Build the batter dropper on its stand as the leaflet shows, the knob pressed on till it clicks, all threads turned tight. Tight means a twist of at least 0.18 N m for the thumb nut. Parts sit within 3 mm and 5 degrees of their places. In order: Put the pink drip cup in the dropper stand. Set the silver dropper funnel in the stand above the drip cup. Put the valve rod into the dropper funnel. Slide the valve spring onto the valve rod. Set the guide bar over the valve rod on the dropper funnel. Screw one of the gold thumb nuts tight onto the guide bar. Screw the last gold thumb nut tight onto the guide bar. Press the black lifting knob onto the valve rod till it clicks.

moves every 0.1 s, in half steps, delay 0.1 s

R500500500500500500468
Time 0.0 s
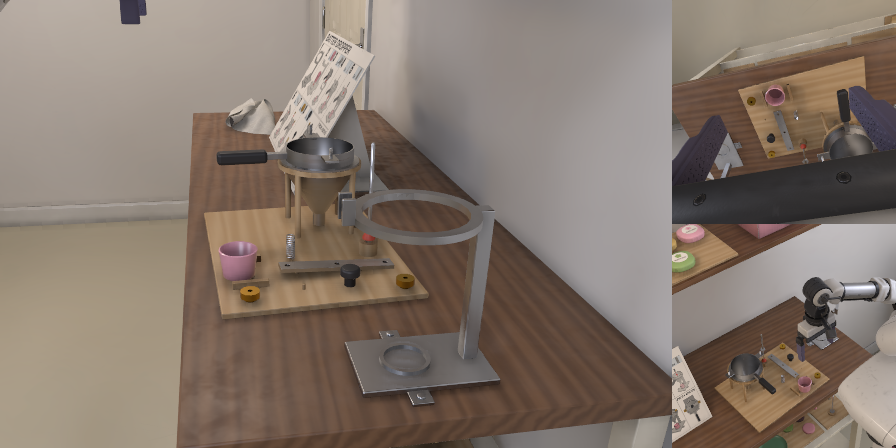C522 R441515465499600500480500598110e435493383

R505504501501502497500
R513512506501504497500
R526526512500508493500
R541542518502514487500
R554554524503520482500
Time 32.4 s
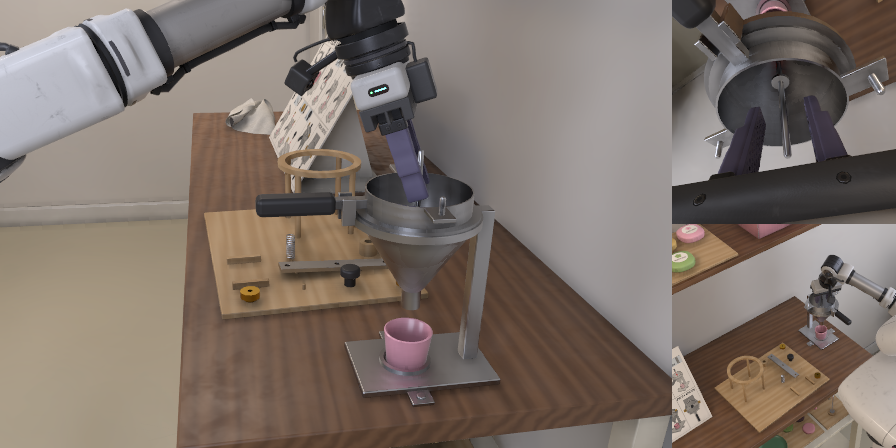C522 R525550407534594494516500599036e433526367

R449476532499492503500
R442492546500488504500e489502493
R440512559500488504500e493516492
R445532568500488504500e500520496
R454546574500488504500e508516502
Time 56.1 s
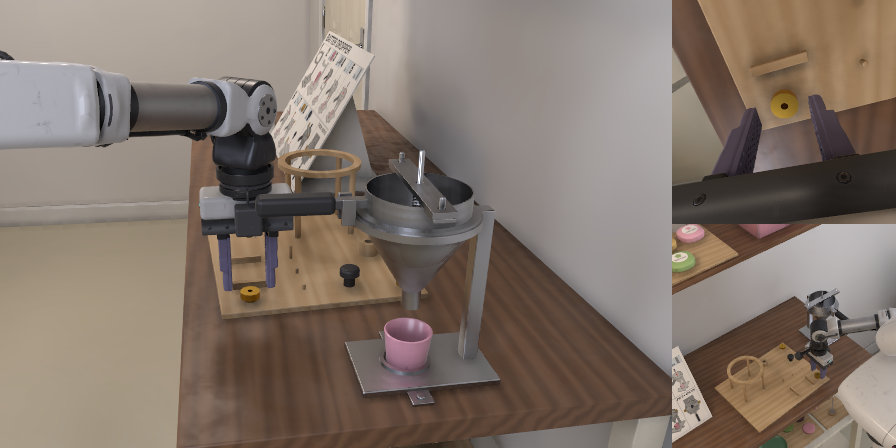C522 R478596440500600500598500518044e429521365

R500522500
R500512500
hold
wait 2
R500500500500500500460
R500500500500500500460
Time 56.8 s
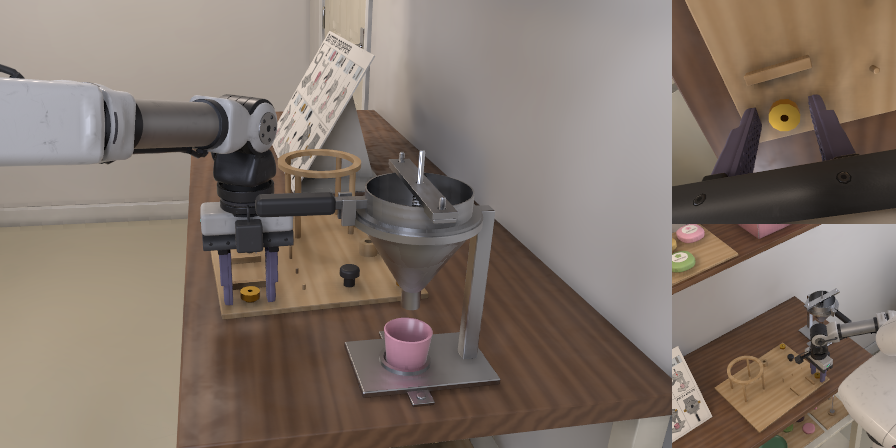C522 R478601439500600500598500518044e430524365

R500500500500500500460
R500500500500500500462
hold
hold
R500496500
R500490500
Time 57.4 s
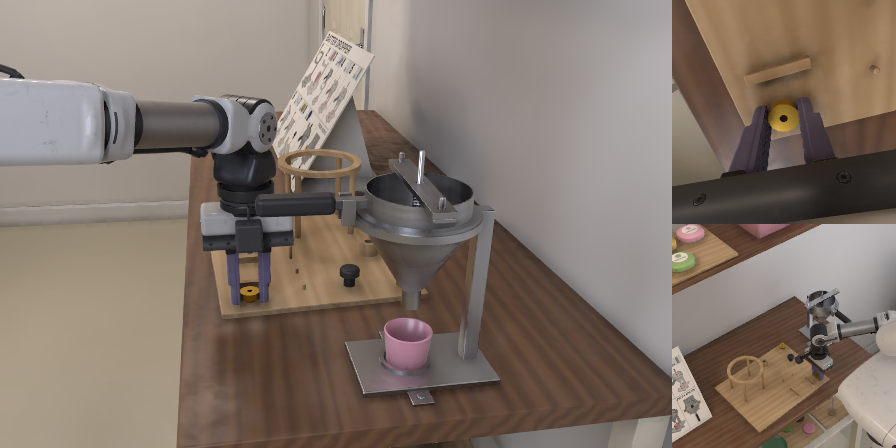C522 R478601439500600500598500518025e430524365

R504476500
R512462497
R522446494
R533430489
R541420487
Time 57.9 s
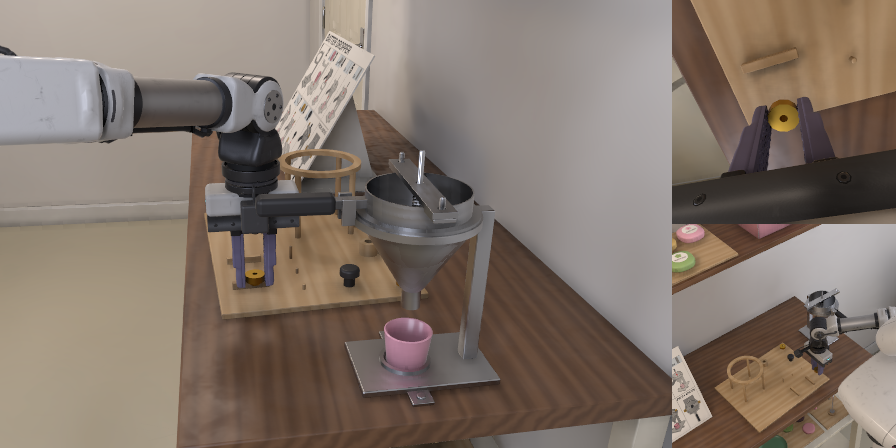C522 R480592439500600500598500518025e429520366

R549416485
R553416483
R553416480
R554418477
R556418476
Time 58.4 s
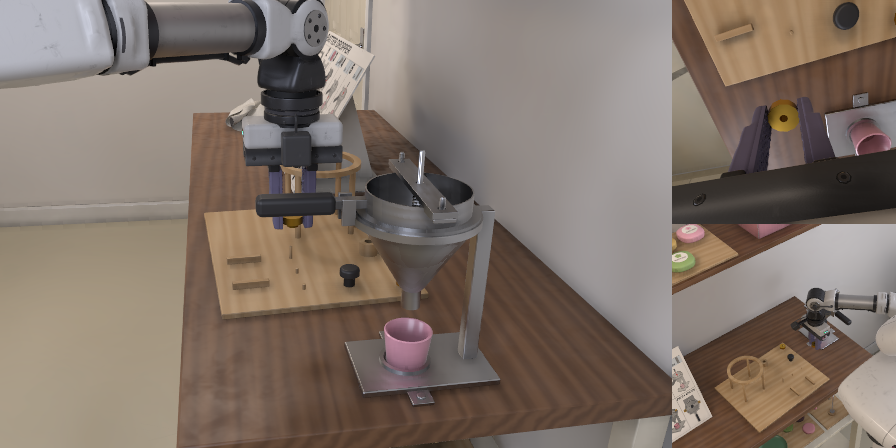C522 R495567434500600500598500519025e432510371

R555418474
R555420474
R559426474
R564438474
R563456476
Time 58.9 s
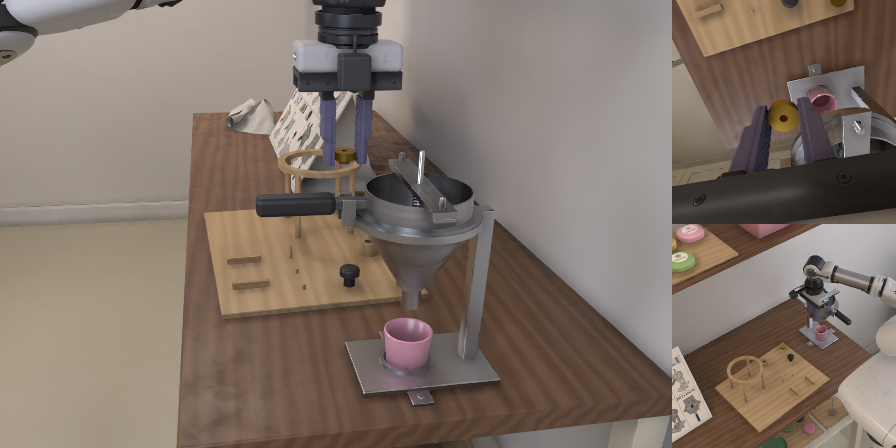C522 R511546426499600501598501519025e438503379

R558474480
R545490485
R530500492
R516502495499502498500
hold
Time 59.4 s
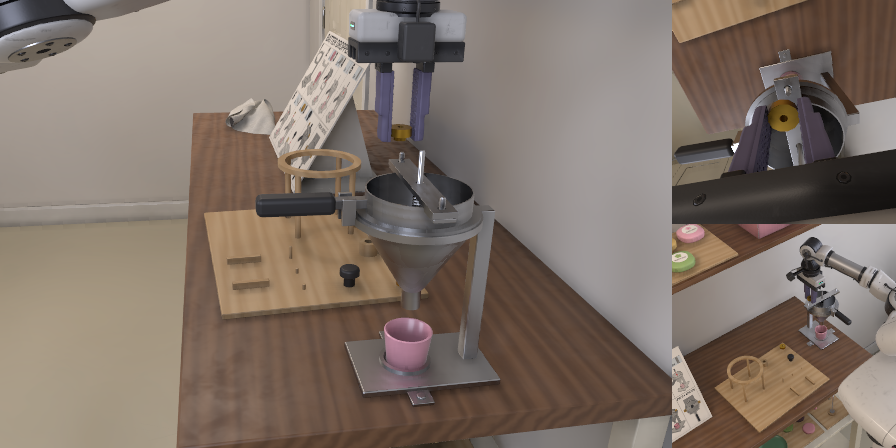C522 R522541422499600501598501519025e444503384

R502500499
hold
hold
R499502505
R498504508
R499506510
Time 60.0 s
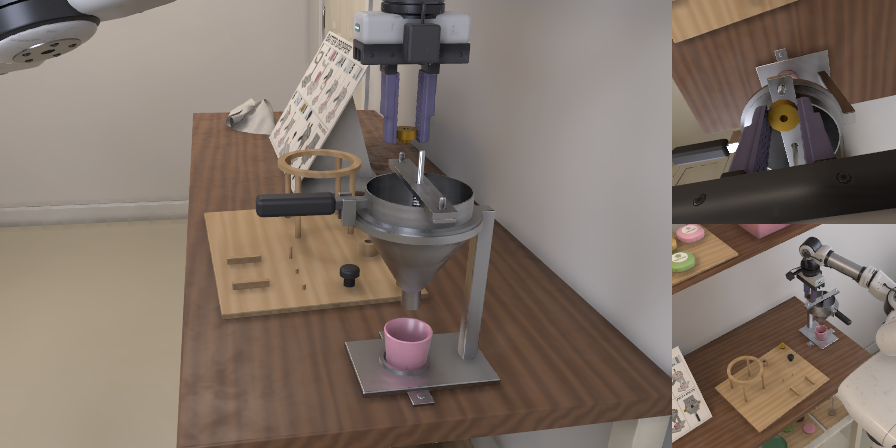C522 R523542423500600500598500518025e444503384

R499508510
R500510507
R499510505
R499510503
R500512500
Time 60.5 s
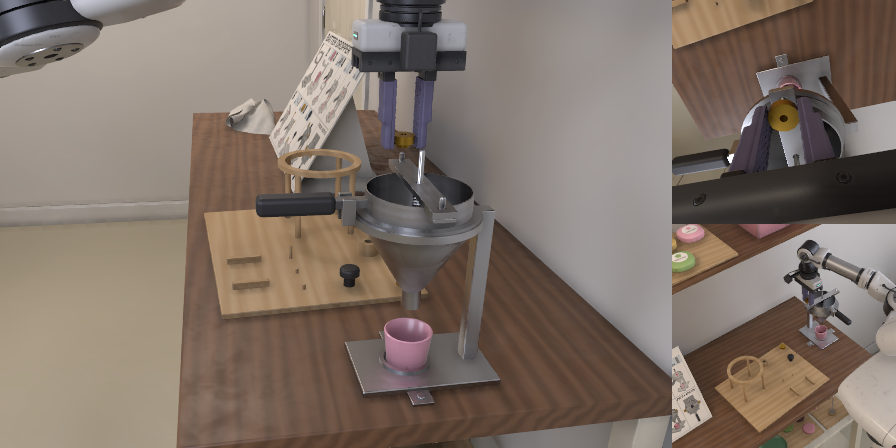C522 R523544425500600500598500518025e445504384

R500512500
R500510500
R500510500
R500506500
hold
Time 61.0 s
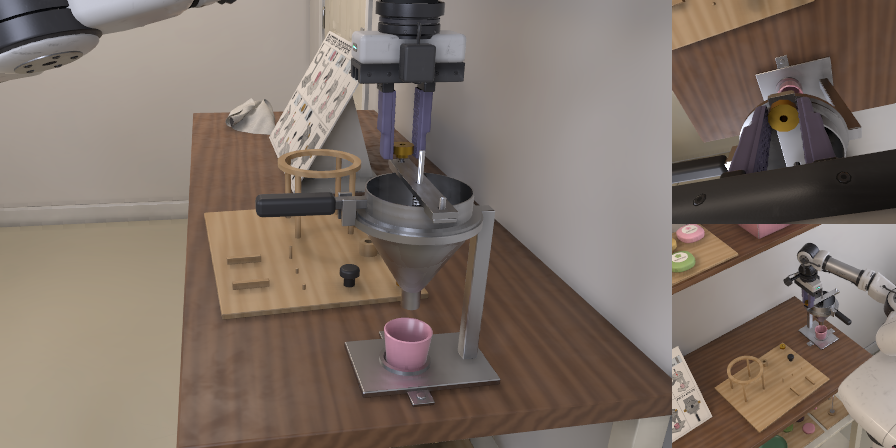C522 R523547425500600500598500518025e445506384

hold
R500502500500544500500
R498502501500590500500
R498502501500608500500
R498502501502610499500e497494499
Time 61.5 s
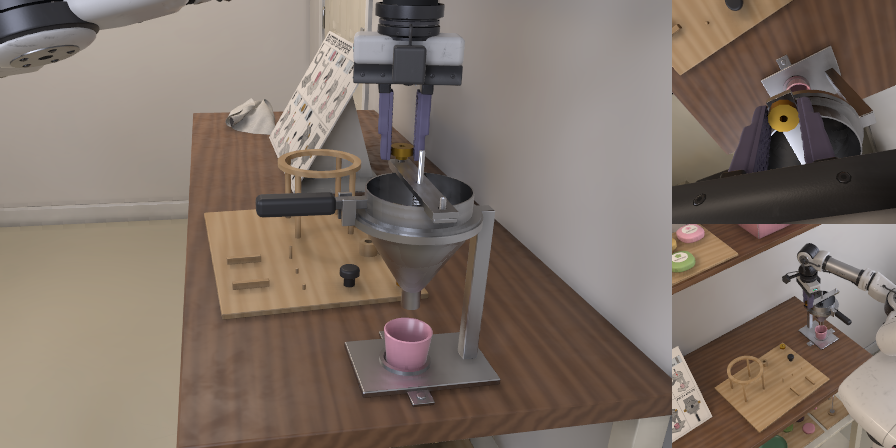C522 R523547425500600500597500475025e444502384

R498502501502608499500
R500502500502608499500e498496501
R500502500502610499500e503508498
R500502500502610499500
R498502501502608499500e499500498
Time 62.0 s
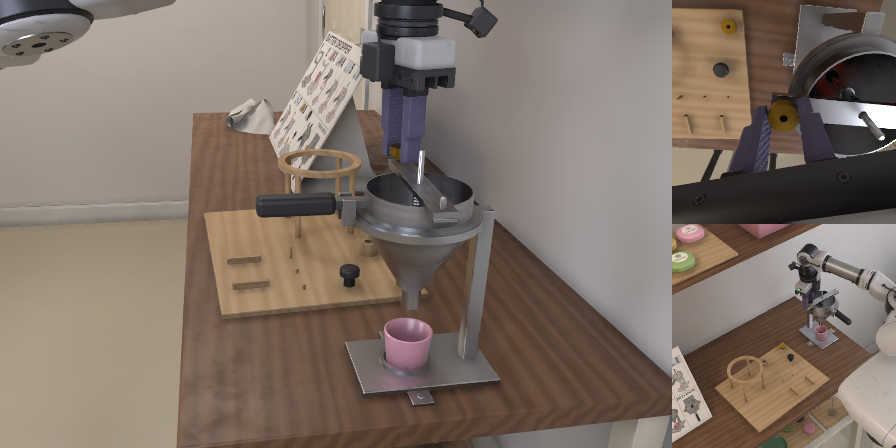C522 R523547425500600500528500404025e443502384

R498502501503608501500e501506497
R500502500503610501500e500502500
R500502500503610501500e503506498
R500502500502610499500
R500502500502610499500e498494501
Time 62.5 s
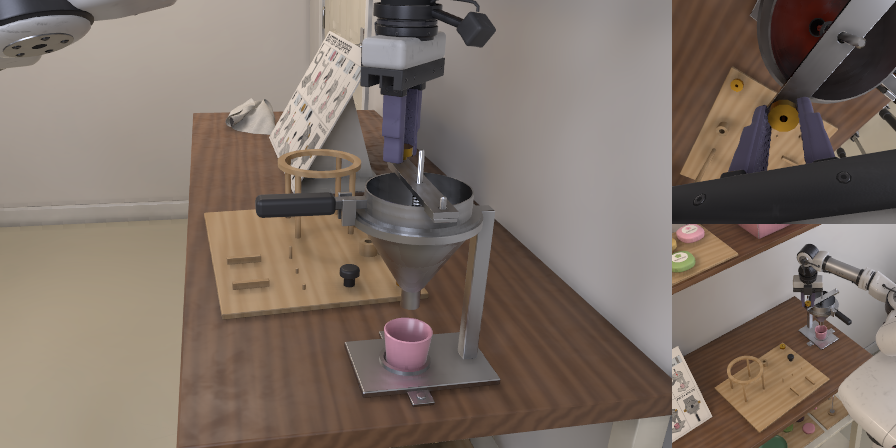C522 R522547425500600500432500426025e443502384

R497502499502608499500e500508496
R499502498502608499500
R500502500503610501500e503508498
R500502500502610499500
R500502500502608499500e497492502
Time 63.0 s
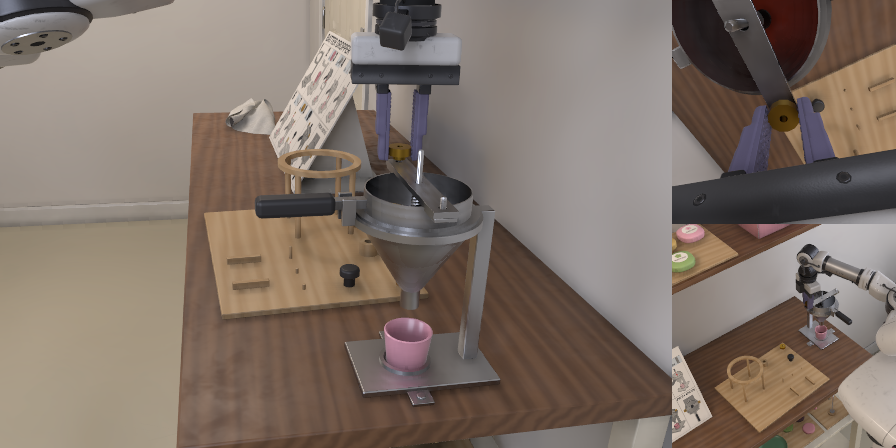C522 R522547425500600500401500510025e444503384

R499502498502602499500
R499502498500564500500
R500502500500522500500
hold
R500502500500500500500
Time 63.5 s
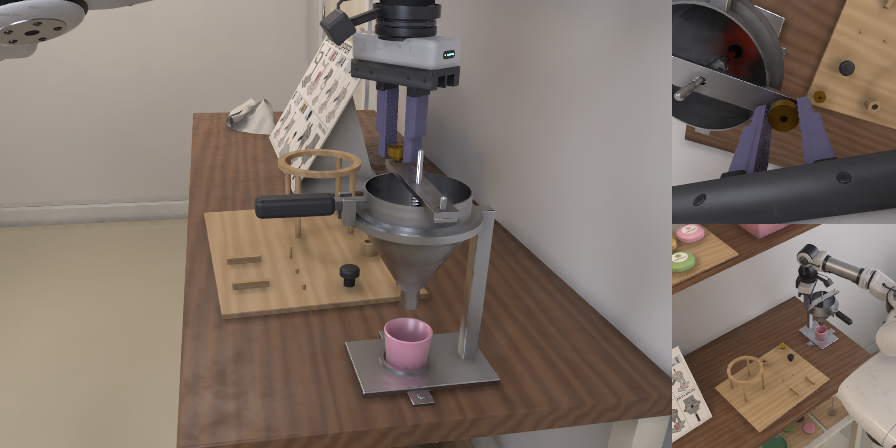C522 R522547425500600500430500572025e442500385

hold
R500502500500500500510
R500502500500498500508
hold
hold
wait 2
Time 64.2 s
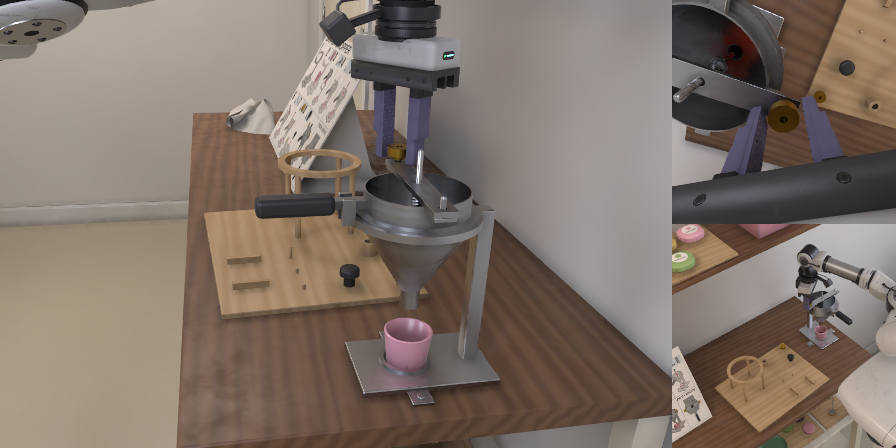C522 R522547425500600500430500572033e442500385

R500498500500492500500
R500498500500454500500
R500500500500412500500
R500500500498394501500
R500500500498390501500
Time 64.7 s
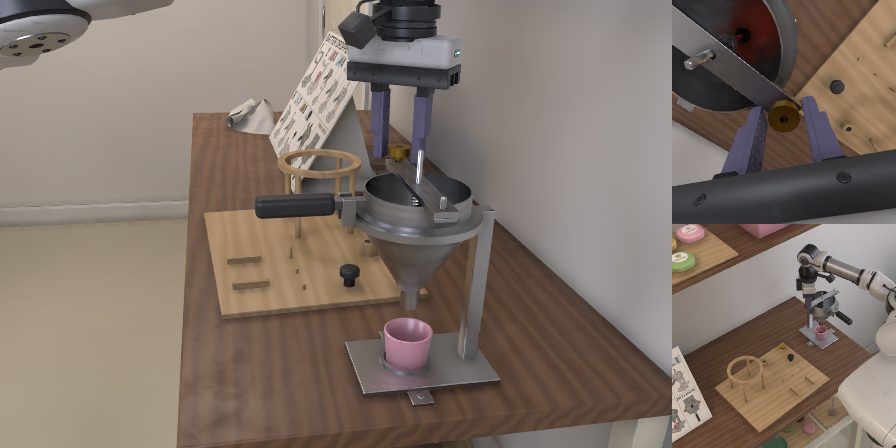C522 R522547425500600500403500525033e444503384

R500500500498390501500
R500500500500390500500
R500500500499390498500
R500500500499390498500
R500500500498390501500
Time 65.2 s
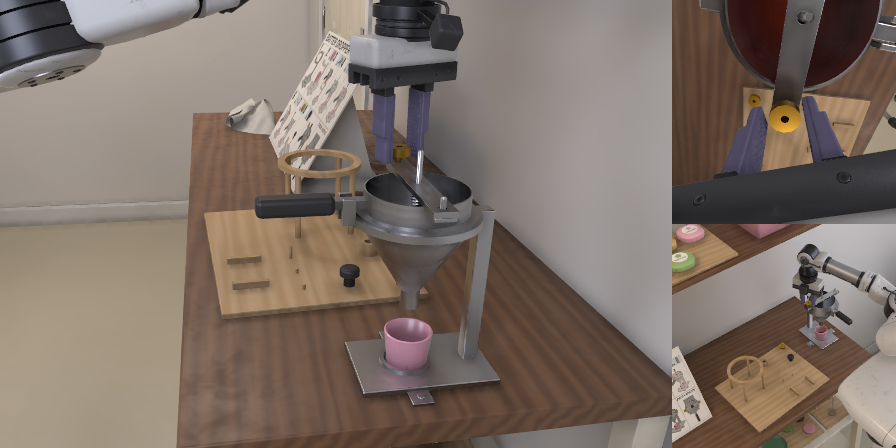C522 R522547425500600500423500437033e445508383

R500500500498390501500
R500500500497390499500e510526497
R500500500500390500500e505518497
R500500500500390500500e498492501
R500500500498390501500
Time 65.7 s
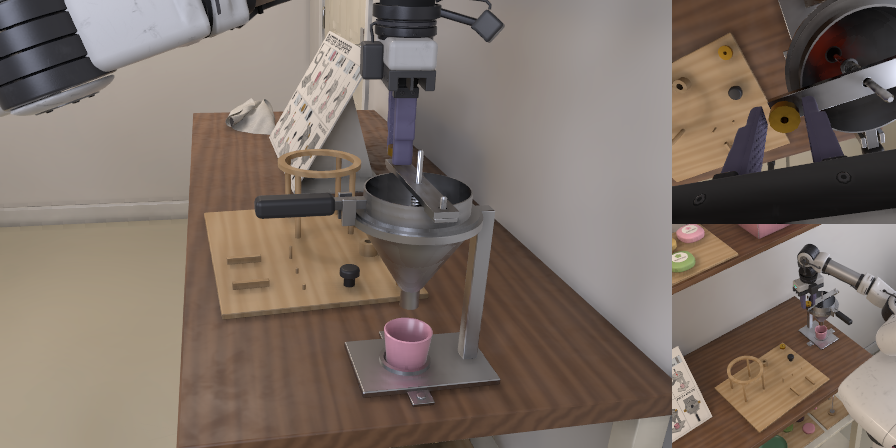C522 R522547425500600500516500401033e447513382

R498500501497390499500
R500502500500390500500e501508497
R500500500500390500500e495490499
R500498500498390501500
R500498500498390501500
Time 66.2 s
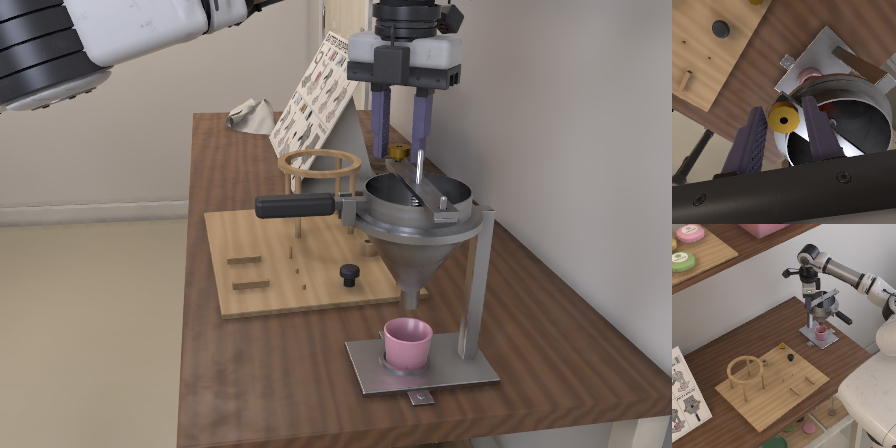C522 R522547425500600500596500473033e447512382

R502502499500390500500e500500500
R500502500500390500500e495490499
R498498501497390499500
R500498500497390499500
R500502500498390501500e500502500
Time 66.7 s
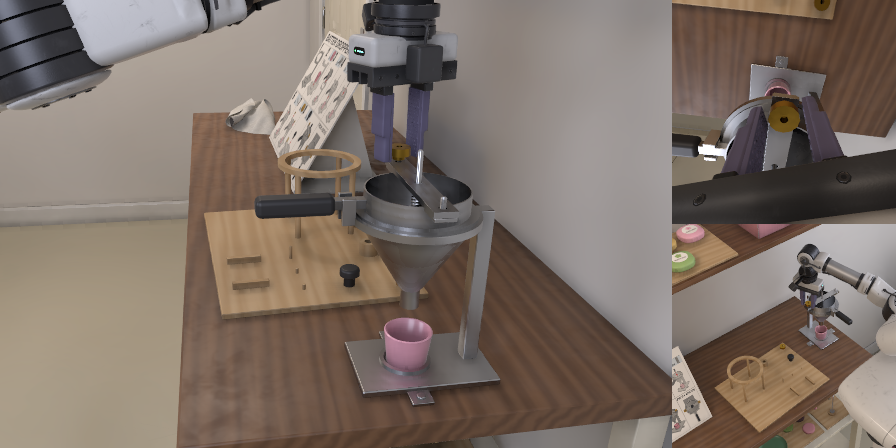C522 R522547425500600500579500562033e447512382

R500502500500390500500e498492501
R500498500500390500500
R500498500498390501500
R500500500498398501500
R500500500500436500500
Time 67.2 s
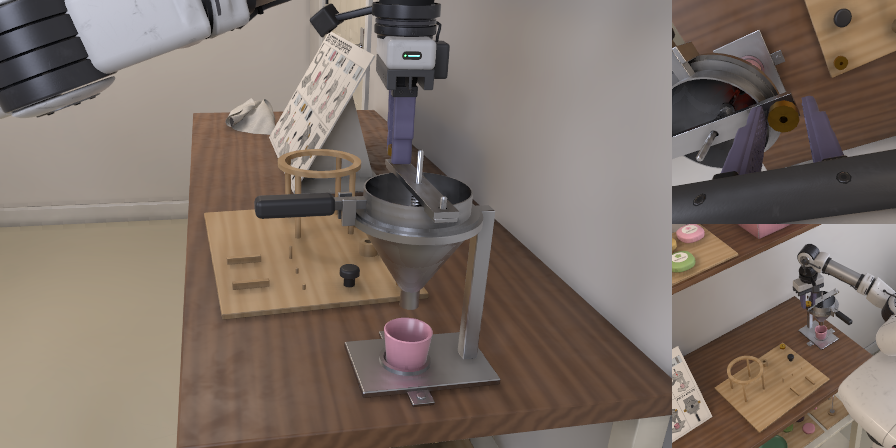C522 R522547425500600500487500599033e447514382

R500500500500476500500
hold
hold
R500500500500502500467
hold
hold
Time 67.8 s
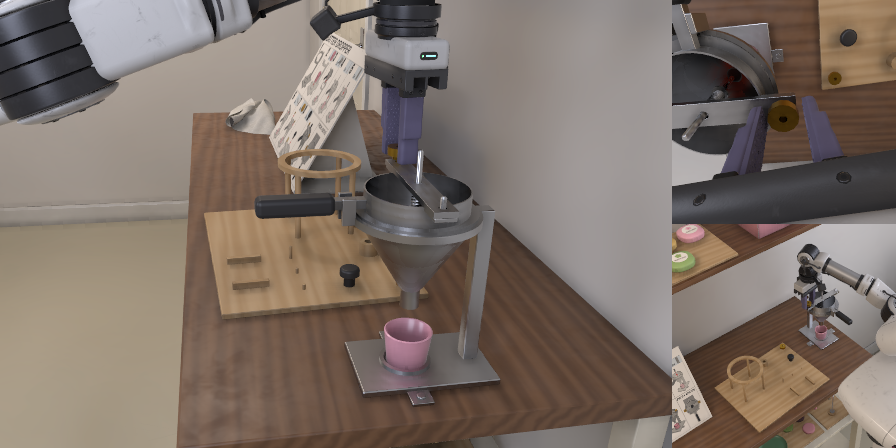C522 R522547425500600500468500595033e448515382

hold
hold
hold
R500500500500508500500
R500500500500546500500
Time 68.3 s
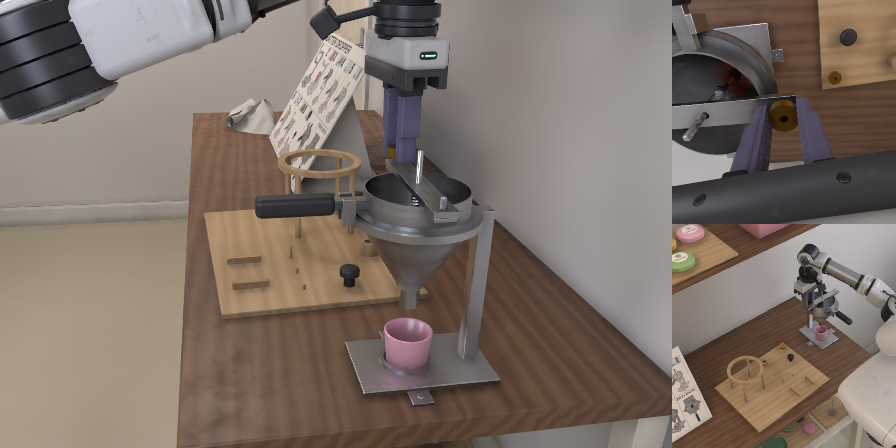C522 R522547425500600500469500595023e448515382

R500500500500586500500
R500500500500604500500
R500500500502608499500
R500500500502610499500
R500500500502610499500
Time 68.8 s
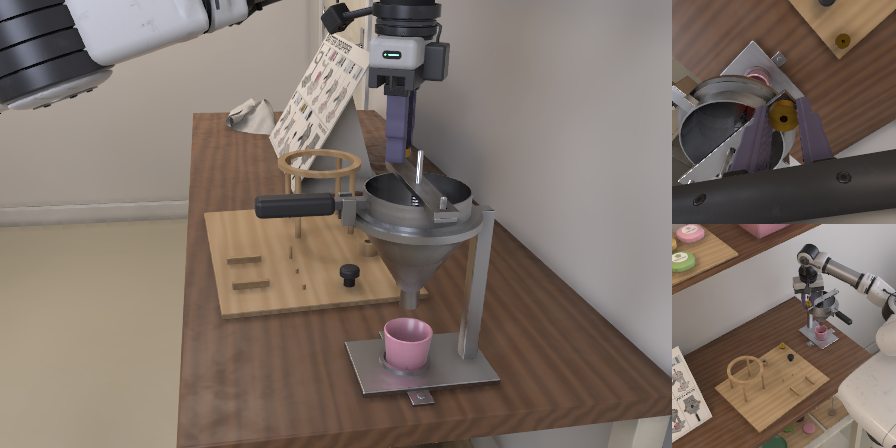C522 R522547425500600500541500591023e447512382

R500500500502610499500e489476502
R500502500502610499500
R500502500502610499500
R501502502502610499500
R501502502502608499500
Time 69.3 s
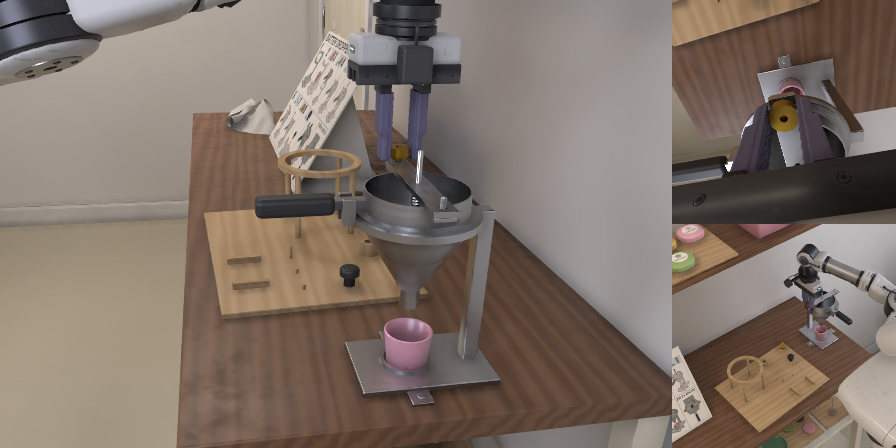C522 R522547425499600499599501510023e445506384

R501502502501608497500
R500502500501610497500e496498498
R500502500502610499500
R503502501502610499500e499502498
R503502501501610497500e500506496
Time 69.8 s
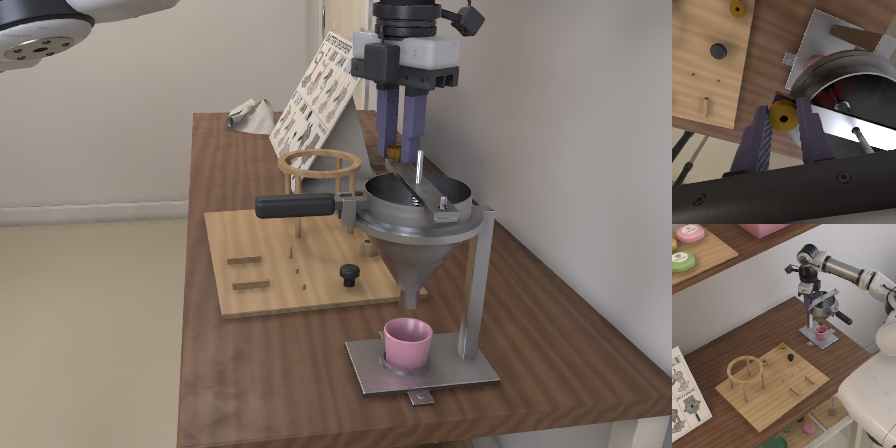C522 R522547425499600500551500414023e444502384

R502502499502610499500
R500502500502610499500e501504497
R500502500502610499500
R500502500502608499500e497498499
R500500500502608499500e500508496
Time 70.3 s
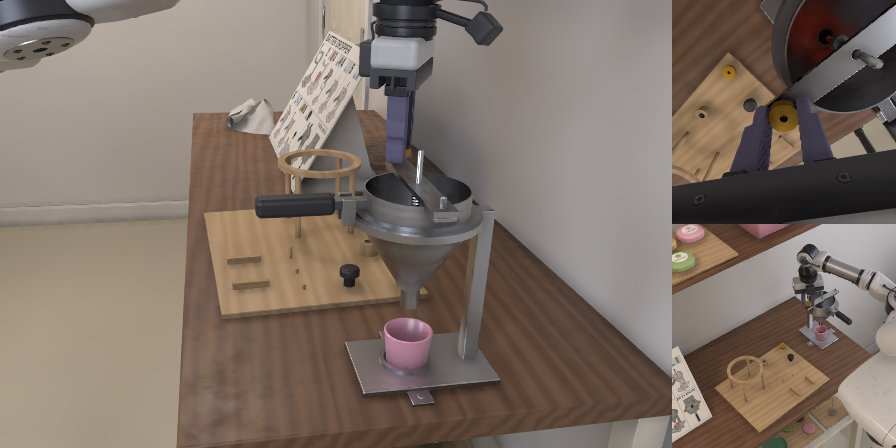C522 R522547425500600500462500408023e443502384

R502500499502610499500
R502500499502610499500e499500498
R500500500502610499500e501506497
R500502500502610499500
R500502500502610499500
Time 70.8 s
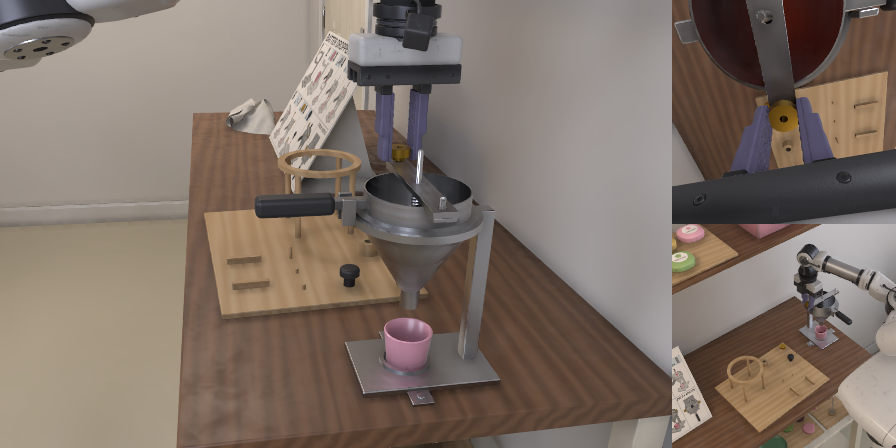C522 R522547425499600500400499496023e443502384

R500502500502610499500
R500502500502602499500e495488503
R500500500500564500500
hold
hold
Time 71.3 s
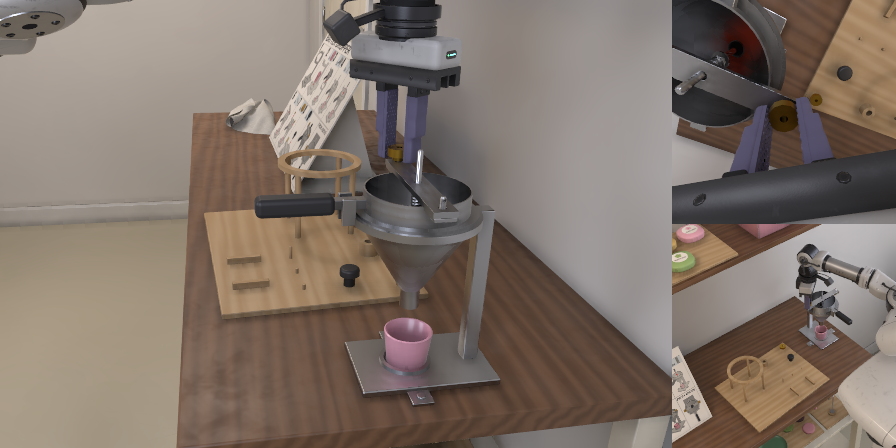C522 R522547425499600500427500568023e442499386

hold
R500500500500500500510
hold
hold
hold
hold
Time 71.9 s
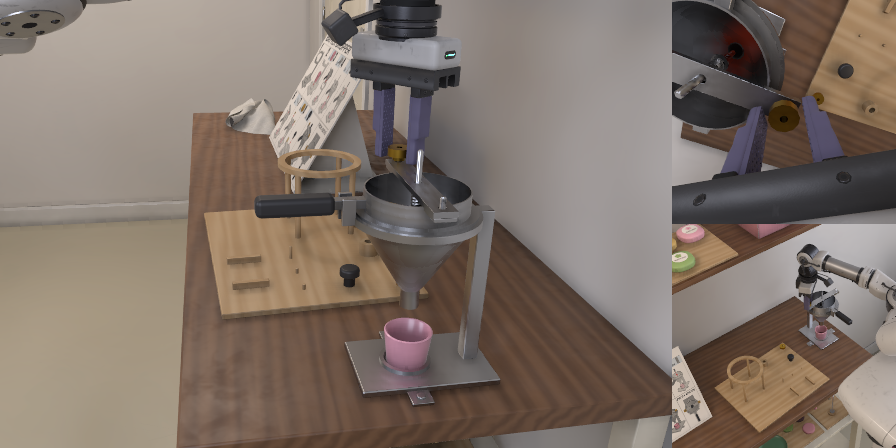C522 R522547425500600500428500569033e442499386

hold
R500500500500476500500
R500500500500432500500e506522490
R500502500500402500500
R500502500500392500500
R500500500497390499500
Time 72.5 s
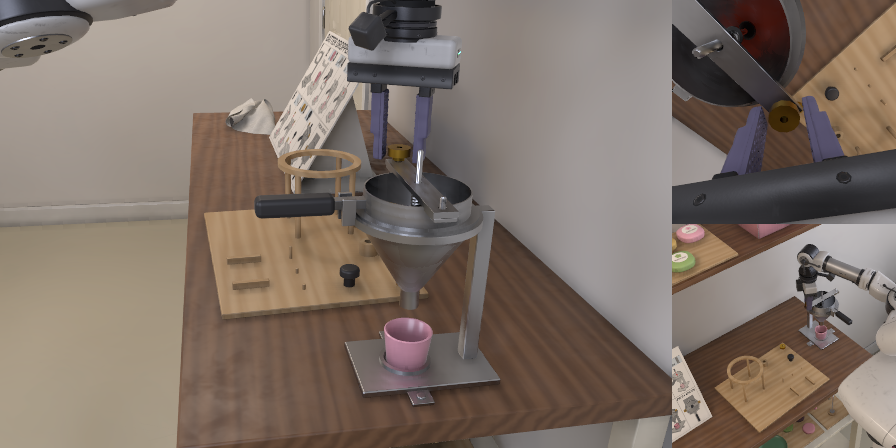C522 R522547425500600500401500512033e444504384

R500498500497390499500
R500498500500392500500
R500500500498392501500
R500500500497390499500
R500500500498390501500
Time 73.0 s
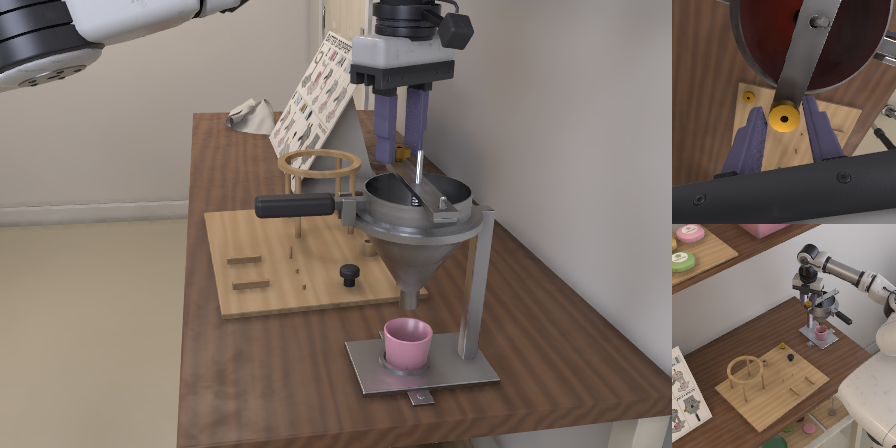C522 R522547425500600500439500421033e446509383

R500500500500392500500
R500500500500392500500
R500500500498390501500
R500500500498390501500e501500502
R500502500500390500500
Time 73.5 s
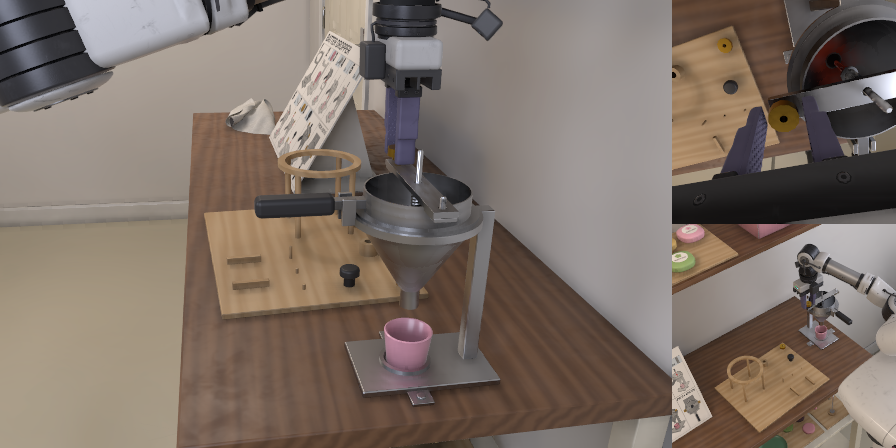C522 R522547425500600500537500407033e447512382

R500500500500392500500
R500500500498392501500
R500500500497390499500e496488500
R500500500499390498500
R500498500500392500500
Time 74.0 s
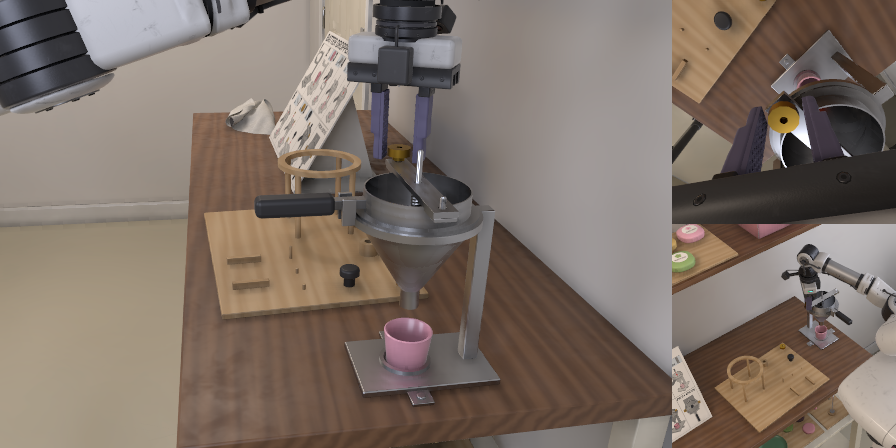C522 R522547425500600500599500484033e447512382

R500500500498392501500e501500502
R500500500498390501500e497486502
R500498500498390501500
R500500500500390500500
R500502500500390500500e502506499
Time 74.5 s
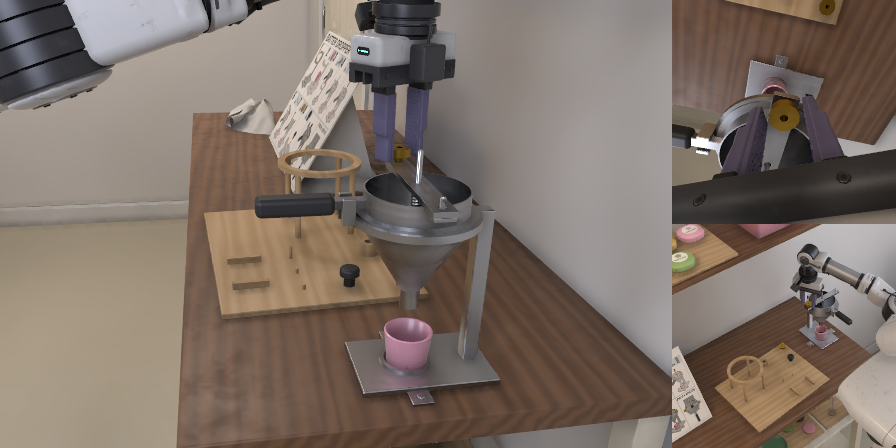C522 R522547425500600500572500569033e447512382

R500500500498392501500e497490502
R500498500497392499500
R500500500500390500500
R500502500500414500500
R500500500498460501500
